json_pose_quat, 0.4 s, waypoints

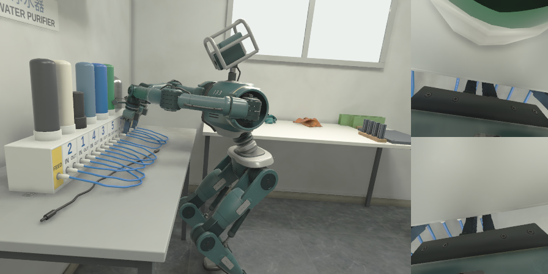R 444 -296 52, 26 -3 -97, -34 -94 -6, 12. L 496 -166 52, 22 -15 -97, -36 -93 6, 12. Base. Camera 579 1187 363, -34 -91 -23, -94 33 7
{"right": {"position": [0.444, -0.296, 0.052], "rotation": [0.008, -0.976, 0.175, -0.131], "gripper": 0.012}, "left": {"position": [0.496, -0.166, 0.052], "rotation": [0.053, 0.975, -0.177, 0.121], "gripper": 0.012}, "base": [0.000, 0.000, 0.000]}

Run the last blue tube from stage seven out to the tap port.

{"right": {"position": [0.457, -0.300, 0.051], "rotation": [0.010, -0.973, 0.177, -0.148], "gripper": 0.000}, "left": {"position": [0.506, -0.169, 0.049], "rotation": [0.058, 0.974, -0.177, 0.130], "gripper": 0.000}}
